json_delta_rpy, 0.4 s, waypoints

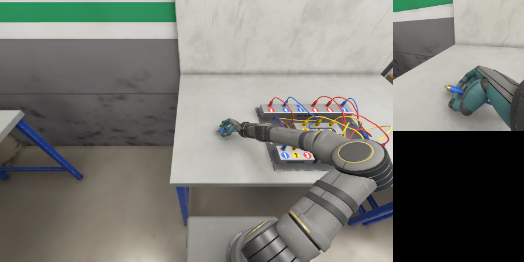R 548 50 18, 0 72 -70, 100 0 0, 4, tips 15 26 90, 16 48 91, 5 38 59. Base. Head 0 50. Camera 17 158 653, 64 0 -77, 0 -100 0

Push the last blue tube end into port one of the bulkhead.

{"arm": {"position": {"x": -0.5, "y": -0.2, "z": 105.7}, "rotation": {"roll": 0.0, "pitch": 0.0, "yaw": 0.6}, "grip": 0.00, "thumb": {"thumb_x": 0.1, "thumb_y": 5.4, "thumb_z": -2.2}, "index": {"index_x": 0.9, "index_y": -5.1, "index_z": -2.4}, "middle": {"middle_x": -0.1, "middle_y": 0.1, "middle_z": -3.3}}}
